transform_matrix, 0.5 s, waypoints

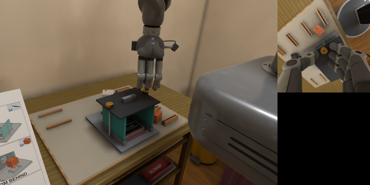R 526 -89 207, 0 0 -100, -84 54 0, 28, tips 0 -27 176, 30 25 178, 0 25 178, -30 24 178. Base. Camera 19 363 504, 69 -57 -45, -61 -79 7
matrix: -0.541 -0.841 0.000 0.526 -0.841 0.541 0.001 -0.089 -0.001 0.000 -1.000 0.207; gripper: 0.028; thumb: 0.000 -0.027 0.176; index: 0.030 0.025 0.178; middle: 0.000 0.025 0.178; ring: -0.030 0.024 0.178
base: 0.000 0.000 0.000

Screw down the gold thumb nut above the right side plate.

matrix: -0.436 -0.900 -0.001 0.527 -0.900 0.436 0.002 -0.089 -0.002 0.002 -1.000 0.180; gripper: 0.029; thumb: 0.000 -0.026 0.176; index: 0.030 0.024 0.178; middle: 0.000 0.024 0.178
